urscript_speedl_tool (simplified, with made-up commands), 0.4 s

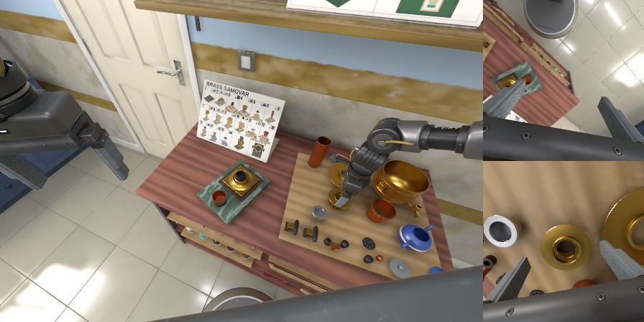R 386 637 379, 0 100 0, 50 0 87, 105. L -242 232 167, 0 100 0, -99 0 -13, 110. Camera 1534, 0 77 64, 100 0 0

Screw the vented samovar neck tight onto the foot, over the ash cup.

right: speedl(in_tool([-0.013, 0.002, 0.007, 0.00, 0.00, 0.00]), a=5)
right: rq_move(11)
left: speedl(in_tool([0.000, 0.000, 0.000, 0.00, 0.00, 0.00]), a=5)
left: rq_move(0)
